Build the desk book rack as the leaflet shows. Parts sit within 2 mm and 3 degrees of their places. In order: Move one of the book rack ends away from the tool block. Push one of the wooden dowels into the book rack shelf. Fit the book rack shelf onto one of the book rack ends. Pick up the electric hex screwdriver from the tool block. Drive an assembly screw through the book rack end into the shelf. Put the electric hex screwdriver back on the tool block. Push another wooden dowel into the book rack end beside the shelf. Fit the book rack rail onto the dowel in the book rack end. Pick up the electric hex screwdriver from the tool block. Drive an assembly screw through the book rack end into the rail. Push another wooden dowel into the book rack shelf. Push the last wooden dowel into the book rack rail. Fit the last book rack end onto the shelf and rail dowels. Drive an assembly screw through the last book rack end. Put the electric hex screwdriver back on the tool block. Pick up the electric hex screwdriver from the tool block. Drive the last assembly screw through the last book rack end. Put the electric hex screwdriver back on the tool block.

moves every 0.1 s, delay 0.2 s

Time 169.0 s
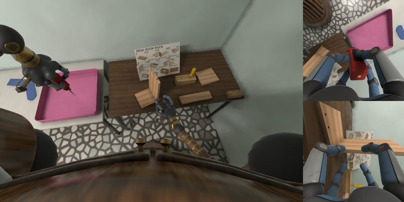C565 R517740360459522588560433544086t500447679i552500679m500552679r448500679e586667219 L378639339490599509412495453029t500521677i512485671m475473676r465513680e325563248

R503494492487500496500t500483500i518500500m500518500r482500500 Lt502467475
R503493491486501496500t500486500i516500500m500516500r484500500 Lt502467475
R504493490486502496500e476499482 Lt502467476
R504493490485502495500t500496500e480500489 Lt502467476
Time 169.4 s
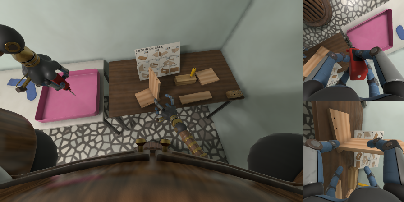C565 R518738356462542582557441557131t500424679i574500679m500574679r426500679e580666209 L378639339490599509412495453029t500521677i512485671m475473676r465513680e325563248

R505493488481503494500e479501494 Lt502467475
R505491487478504493500e479504501 Lt502467475
R506490486476504492500 Lt502467476
R506490486476505491500 Lt502467476
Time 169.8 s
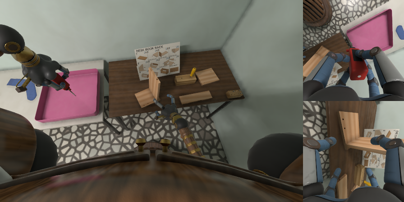C565 R520735351469565569555453569143t500418679i581500679m500581679r419500679e571667205 L378639339489599509412495453029t500521677i512485671m475473676r465513680e325563248

R506491487477505491500 Lt502467475
R505492487479504492500 Lt502467475
R503494490484503494500 Lt502467476i472513479
R502496494489502496500 Lt502467476
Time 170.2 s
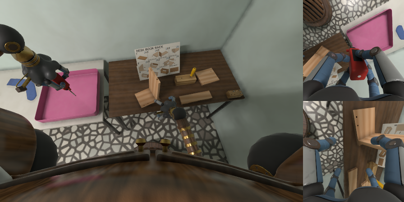C565 R523732344483588544555471578144t500418679i582500679m500582679r418500679e565670214 L378639339489599509412495453029t500521677i512485671m475473676r465513680e325563248

Lt502467475
Lt502467475
R500500499 Lt502467475
Lt502467476
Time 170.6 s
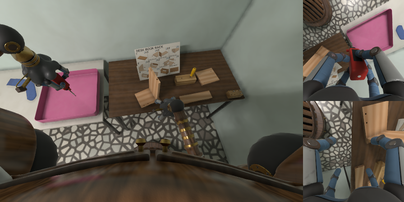C565 R524731341489594533556479580144t500418679i582500679m500582679r418500679e564671219 L378639339489599509412495453029t500521677i512485671m475473676r465513680e325563248

Lt502467476
Lt503467475m518547467
R501500500 Lt503467475
Lt503467476
Lt503467476
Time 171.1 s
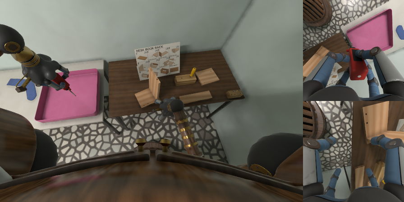C565 R523731341489594533556479580144t500418679i582500679m500582679r418500679e564671219 L378639339489599509412495453029t500521677i512485671m475473676r465513680e325563248

Lt503467476
Lt503467476
Lt503467476
Lt503467476 B502498497
Lt503467476 B507494488
Lt503467476 B513488477
Lt503467476 B519482466
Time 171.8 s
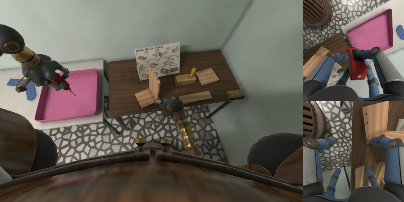C564 R524731342489594533556479580144t500418679i582500679m500582679r418500679e565671220 L378639339490599509412495453029t500521677i512485671m475473676r465513680e326563251

Lt503467476 B525475456
R503501502 Lt503467476 B530470446
L503498501500500500500t503467476 B534466439
Lt503467476 B537463433
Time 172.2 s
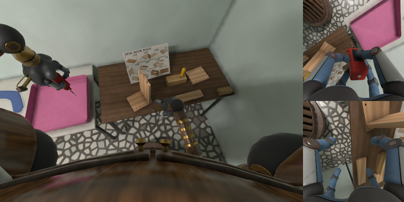C564 R525731342489594533556479580144t500418679i582500679m500582679r418500679e567671221 L379639339490599510412496453029t500521677i512485671m475473676r465513680e329563256

Lt503467476 B539460428
Lt503467476 B540458425
Lt503467476 B541458424
Lt503467476i473513479 B541458425
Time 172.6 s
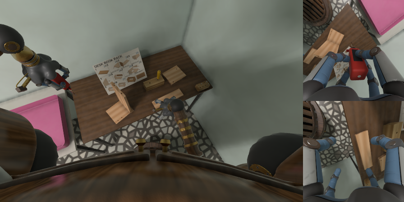C565 R524731341489594532556479580144t500418679i582500679m500582679r418500679e567671220 L379639339490599509412496453029t500521677i512485671m475473676r465513680e329563255

Lt503467476 B539460427
Lt503467476 B537462431
Lt503467476 B534466437
Lt503467476 B530470445
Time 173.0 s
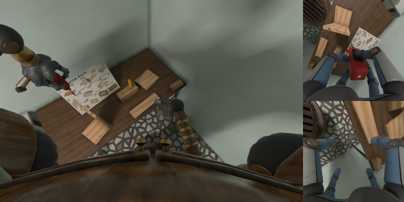C565 R524731341489594532556479580144t500418679i582500679m500582679r418500679e565671218 L378639338490599509412495453029t500521677i512485671m475473676r465513680e328563253

Lt503467476 B525475454
L500498497t503467476 B520481464
Lt503467475 B514487475
Lt503467475 B507493486
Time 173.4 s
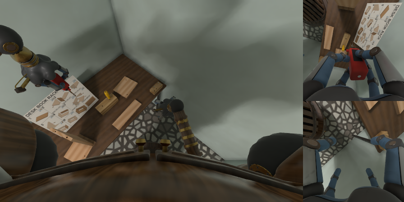C565 R523731340488594532556479580144t500418679i582500679m500582679r418500679e564671218 L377638338490599509412495453029t500521677i512485671m475473676r465513680e325563248

Lt503467476
Lt503467476
Lt503467476
Lt503467475
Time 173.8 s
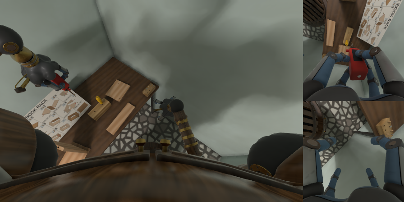C565 R523731341488594532556479580144t500418679i582500679m500582679r418500679e563671218 L377638338490599509412495453029t500521677i512485671m475473676r465513680e324563246

Lt503467475
Lt503467475
Lt503467476
Lt503467476
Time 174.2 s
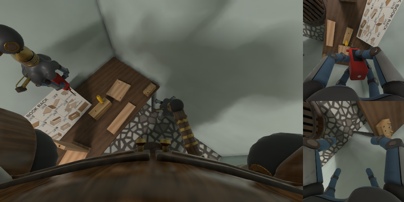C565 R524731342489594533556479580144t500418679i582500679m500582679r418500679e564671220 L378639339490599509412496453029t500521677i512485671m475473676r465513680e325564248

Lt503467475
Lt503467475
L502502499t503467475
L502509500t503467475
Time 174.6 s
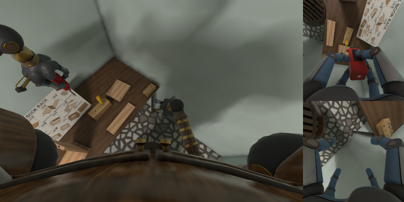C565 R523731342489594533556479580144t500418679i582500679m500582679r418500679e564671220 L378639339490599510412496453029t500521677i512485671m475473676r465513680e325563247

L502519500t503467475
L503531500t503467475
L503541500t503467475
L502546500t503467475e503527503
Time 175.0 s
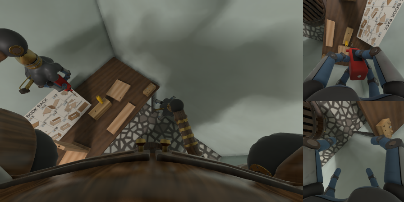C565 R523731342489594533556479580144t500418679i582500679m500582679r418500679e564671220 L378646339490599509412496453029t500521677i512485671m475473676r465513680e325570248

L502547500501501500500t503467475e504527502
L503548500t503467475e505528502
L503548500t503467475r557493460
L503548499t503467475
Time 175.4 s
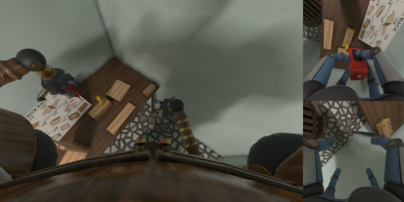C565 R523731342489594533556479580144t500418679i582500679m500582679r418500679e564671219 L379667340490599510412496453029t500521677i512485671m475473676r465513680e327582250

L503548500t503467475
L502547500t503467476
L502542499500501501500t503467476
L502534499t503467476
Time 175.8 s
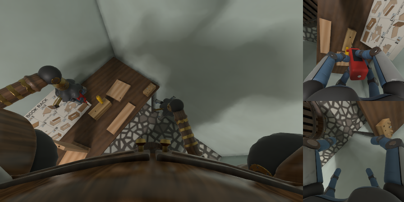C565 R523731342489594533556479580144t500418679i582500679m500582679r418500679e564671219 L379690341491599510412496453029t500521677i512485671m475473676r465513680e330596251

L502526499t503467476
L501520499t503467476
L501513498t503467476
L501504499t503467476
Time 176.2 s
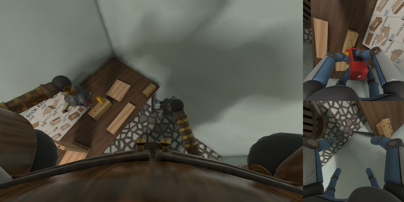C565 R523731341489594533556479580144t500418679i582500679m500582679r418500679e564671219 L379706341490599509411495454029t500521677i512485671m475473676r465513680e333603252

Lt503467476
Lt503467476
Lt503467476
Lt503467476
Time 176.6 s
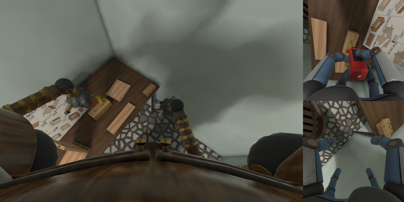C565 R523731342489594533556479580144t500418679i582500679m500582679r418500679e564671219 L379708341490599510411495454029t500521677i512485671m475473676r465513680e333604252

Lt503467476
Lt503467476
Lt503467476
Lt503467476
Lt503467476
Lt503467476
Lt503467476
L502498500t503467476
Lt503467476
Lt503467476
Lt503467476
Lt503467476
Lt503467476i473513480
L501502497501500500500t503467476
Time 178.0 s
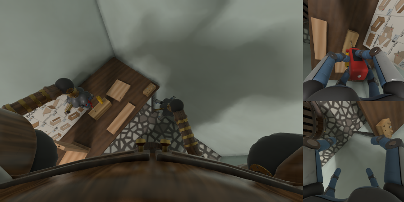C565 R523731342489594533556479580144t500418679i582500679m500582679r418500679e564671219 L380708341490599510411495454029t500521677i512485671m475473676r465513680e333604252

L501506496t503467476
L501509496t503467476
L501511498t503467476
L502512499t503467476
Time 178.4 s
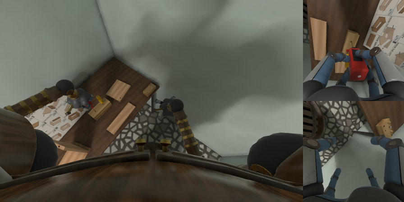C565 R523731342489594533556479580144t500418679i582500679m500582679r418500679e564671220 L380712340490599510411496454029t500521677i512485671m475473676r465513680e334606251

L501512499t503467476
L501510499t503467476m517547468
L501508499t503467476
L501505499t503467476
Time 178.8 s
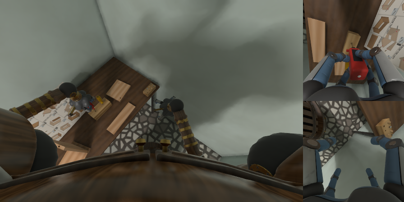C565 R523731341489594533556479580144t500418679i582500679m500582679r418500679e564671219 L380718340490599510411496454028t500521677i512485671m475473676r465513680e335609251

L501500498501500500500t503467476
Lt503467476
Lt503467476
L502499499t503467476
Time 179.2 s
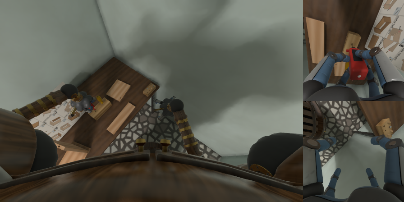C565 R523731342489594533556479580144t500418679i582500679m500582679r418500679e564671219 L380719340490599511411496454028t500521677i512485671m475473676r465513680e336610251

L501502499t503467476
L501506499t503467476
L501509499t503467476
L501511499t503467476
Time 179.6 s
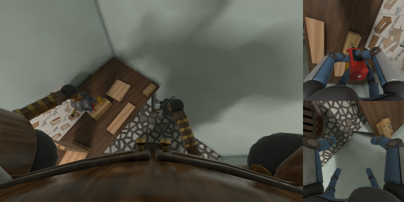C565 R523731342489594533556479580144t500418679i582500679m500582679r418500679e564671219 L380722340490599511411496454028t500521677i512485671m475473676r465513680e336611251

L501511499t503467476
L502509499t503472481i477508483m512541474r548494470
L501505499t501489494i491504495m505516493r521498492
Lt500501500i501500500m501500500r500500501
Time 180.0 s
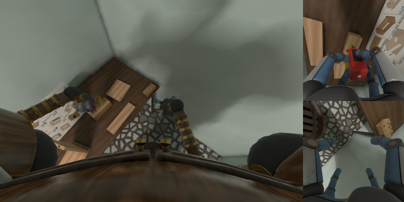C565 R523731342489594533556479580144t500418679i582500679m500582679r418500679e564671219 L380727340490599511411496454029t500521677i512484671m474473676r465513680e338614252

Lt500501500i502500500m501499500r499500500
Lt500501500i502500500m501499500r500500499
Lt500501499i502500500m500499499r500500499
Lt500505500i507502502m503496500r498498499
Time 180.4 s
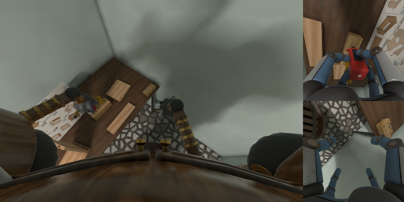C565 R523731342489594533556479580144t500418679i582500679m500582679r418500679e564671219 L380727340490599511411496454034t500524678i514484672m474470677r462513681e338614252

Lt500513500i518508504m509490500r494495498
Lt500517501i523511505m515487501r491490498
Lt500512501i519510505m518491502r494491499
Li512507503m511495501r498494500
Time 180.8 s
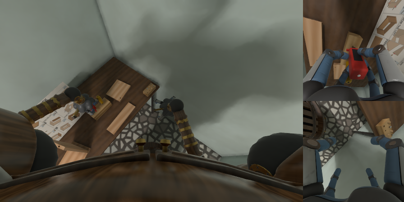C565 R523731342489594533556479580144t500418679i582500679m500582679r418500679e564671220 L380727340490599511411496454056t500537678i530492675m484462677r457507679e338614252

Lm509499501r502497500
Li503502501r503498500
Lr503498500
Lm502500500
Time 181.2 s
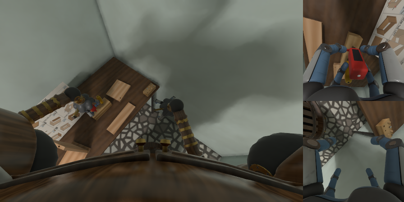C565 R523731342489594533556479580144t500418679i582500679m500582679r418500679e564671220 L379727340490599511411496454066t500542678i542499678m498457679r455501679e338614252

Lm501500500
Lr502498500
hold
Lr502499499
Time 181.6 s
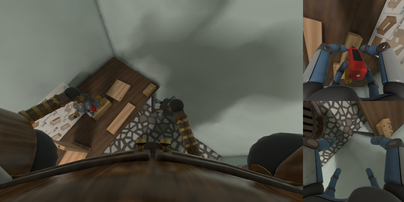C565 R523731342489594533556479580144t500418679i582500679m500582679r418500679e564671220 L379727340490599511411496454065t500542678i542499679m500457679r457500679e338614252

Lr502499499
hold
hold
L501498499r501500500
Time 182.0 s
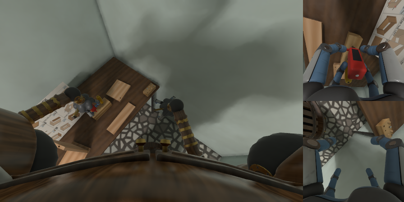C565 R523731342489594533556479580144t500418679i582500679m500582679r418500679e564671220 L380727340490599511411496454065t500542678i542499679m500457679r458499679e338614252

L501494499
L501488499
L501479499
L501471499r501500500
L501469499
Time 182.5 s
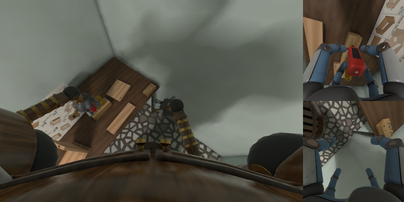C565 R523731342489594533556479580144t500418679i582500679m500582679r418500679e564671219 L380722340490599511411496454065t500542678i542499679m500457679r458499679e336611251

L501470499r499501500
L501475499
L501483499
L501491500
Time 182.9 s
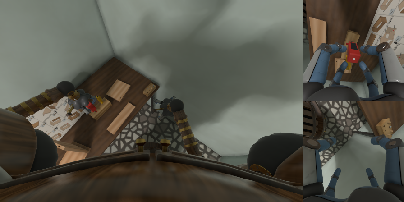C565 R523731342489594533556479580144t500418679i582500679m500582679r418500679e564671220 L379710340490599511411496454065t500542678i542499679m500457679r457500679e333605250

hold
hold
Lt500501501i501501500
Lt500508503i514501504m500492502r487500504
Lt500528506i540500506m500471505r460500506
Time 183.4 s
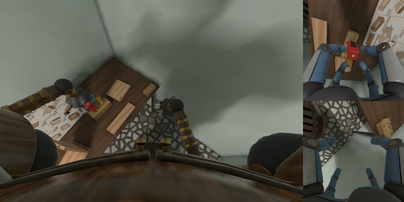C565 R523731342489594533556479580144t500418679i582500679m500582679r418500679e564671220 L380708340490599511411496454066t500543679i542500679m500457679r457500679e333604250

Lt500551503i569500497m500449503r431500497
Lt500554497i577500481m500445497r423500481
Li553500480m500462494r447500480
Lt500517495i527500486r473500486
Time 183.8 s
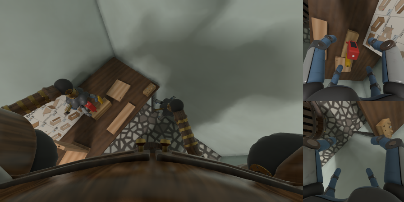C565 R523731342489594533556479580144t500418679i582500679m500582679r418500679e564671220 L380708340490599511411496454165t500594683i610500679m500409684r389500679e333604250

Li514500490r485500490
Lt500502499i511500491r489500491
Li508500493m500499500
L502499499t500494500m500503500
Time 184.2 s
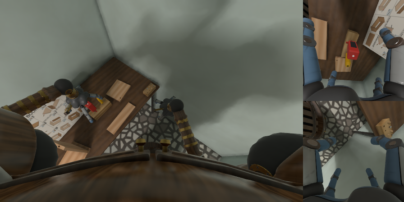C565 R523731342489594533556479580144t500418679i582500679m500582679r418500679e564671220 L380708340490599511411496454195t500610679i641500661m500391679r357500661e333604250

L506494501502498500500t500488500m500509500
L512488505504496499500t500487500m500512500
L521481509508494499500t500490500m500512500
L529474513511491498500t500494500m500512500
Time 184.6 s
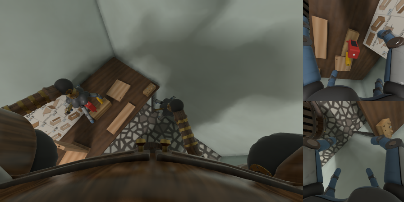C565 R523731342489594533556479580144t500418679i582500679m500582679r418500679e564671220 L382705342490599513413498451179t500599679i645500658m500400679r357500661e333605250

L536471517511488497500t500496500m500512500
L540473519511487497500t500495500m500512500
L542477521510487496500t500493500m500512500
L544481523509487495500t500492500m500512500
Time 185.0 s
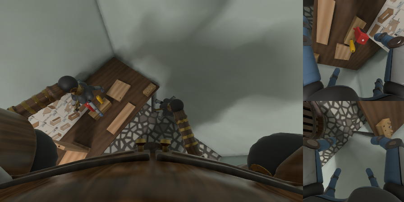C565 R523731342489594533556479580144t500418679i582500679m500582679r418500679e564671220 L397694350491596528422510438156t500591679i645500658m500415679r357500661e338614251

L545487523508486494500t500492500m500512500
L547492523507486494500t500492500m500512500
L547499523505487494500t500492500m500512500
L547506523504487493500t500492500m500512500
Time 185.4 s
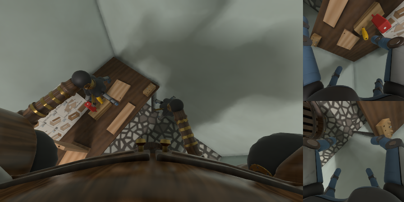C565 R523731342489594533556479580144t500418679i582500679m500582679r418500679e563671220 L416687361492593537439525425131t500580679i645500658m500430679r357500661e349630261

L545512523502486493500t500492500m500512500
L544517523500487494500t500490500m500512500
L543522522499488494500t500488500m500512500
L541526521498488494500t500488500m500512496
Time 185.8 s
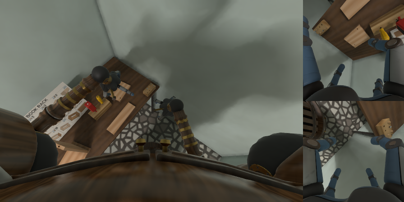C565 R523731341489594533556479580144t500418679i582500679m500582679r418500679e563671219 L436693372494593537459531414105t500569679i645500658m500445679r357500661e367645275

L538529519496489495500t500488500m500512491
L536532519495489495500t500488500m500510490e539515523
L535534518495489495500t500488499m500511488e537511523
L533536518495490496500t500488493m500512492e535508523
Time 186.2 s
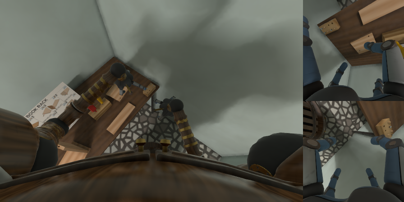C565 R523731341489594533556479580144t500418679i582500679m500582679r418500679e563671219 L453706381495596529479527406073t500553679i645500658m500460671r357500661e386654285

L532538517494491496500t500488489m500511495e534504524
L530539517494491496500t500490488m500510499e532500526
L528539516494491497500t500488491m500505500e530496528
L526539515493492497500t500490495m500505500
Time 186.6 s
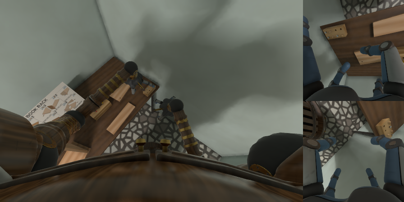C565 R523731341489594533556479580144t500418679i582500679m500582679r418500679e563671219 L467723388497598518495518402043t500537668i645500658m500474663r357500661e401656296

L524538515492492497500t500493498m500505500
L522536514492493498500t500496500
L517528511494495498500t500496500
L512518508496496498500t500496500
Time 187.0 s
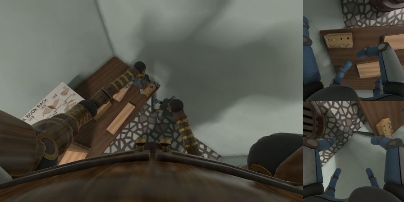C565 R523731341489594533556479580144t500418679i582500679m500582679r418500679e563671219 L478741394498600504509504400027t500527663i645500658m500480663r357500661e416652310

L506508505t500498499m500501499
Lt500495497i497500503m500507495r499500499
Lt500497500i501500500m500499500r497500497
Lt500497498i498500502m500504497r498500498
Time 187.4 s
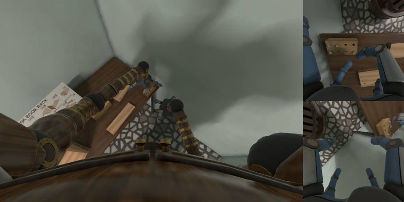C565 R523731341489594533556479580144t500418679i582500679m500582679r418500679e563671218 L481747396500600500512500401020t500522662i645500658m500482662r358500661e422650314

Lt500499501i501500499m500497502r495500496
L500499500t500500501
hold
Lm500498501
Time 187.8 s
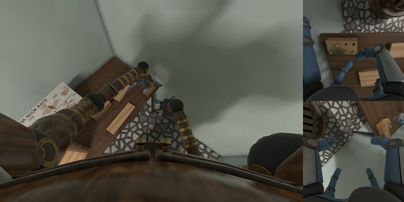C565 R523731341489594533556479580144t500418679i582500679m500582679r418500679e563671219 L481747396500600500512500401018t500520662i645500658m500482662r356500659e421650314

hold
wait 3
L499500499
hold
hold
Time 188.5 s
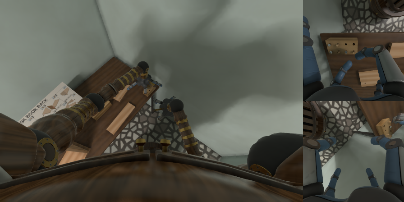C565 R523731341489594533556479580144t500418679i582500679m500582679r418500679e563671219 L481747396500600500512500401020t500520663i646500658m500480663r354500657e421650314

L499505499
L499512499
L500516499
L500517499
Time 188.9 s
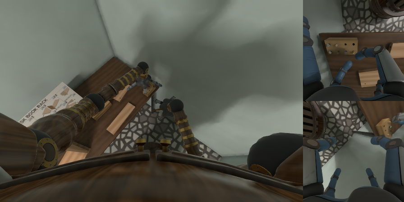C565 R523731341489594533556479580144t500418679i582500679m500582679r418500679e563671219 L481749396500600500512500401020t500520663i646500658m500480663r354500657e422650314

L500516498e506497505
L500513498
L499509499
L500507499
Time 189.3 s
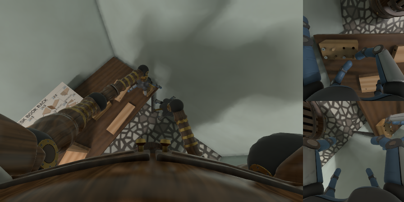C565 R523731341489594533556479580144t500418679i582500679m500582679r418500679e563671219 L481757396500600500512500401020t500520663i646500658m500480663r354500657e425650316

L500504500
hold
hold
Lt500498501m500502501
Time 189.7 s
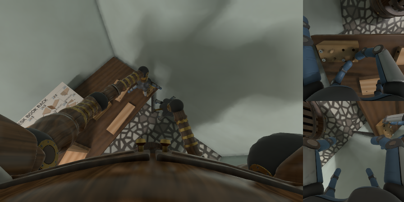C565 R523731341489594533556479580144t500418679i582500679m500582679r418500679e563671219 L481759396500600500512500401020t500520662i646500658m500480662r354500657e426649316

Lt500496500m500504500
Lt500495500m500505500
Lt500495500m500505500
Lt500496500m500504500
Lt500496500m500504500
